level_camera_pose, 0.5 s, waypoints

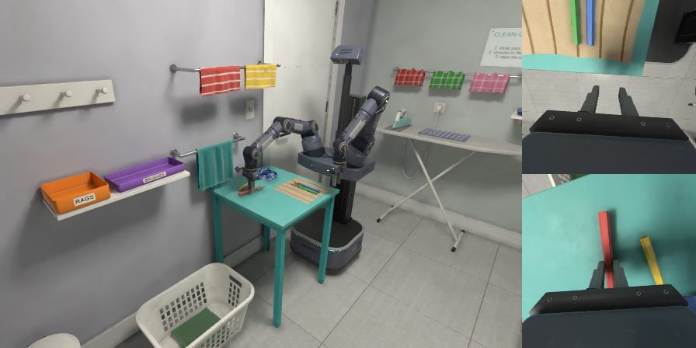R -50 767 1530, 0 100 0, -61 0 79, 15. L 439 718 1524, 0 100 0, 70 0 71, 36. Base. Camera 796, 0 40 92, 100 -1 0
R488692633500600500439500579015 L610680631500600500570500571036 B500500500

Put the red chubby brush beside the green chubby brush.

R508680636500600500409500542013
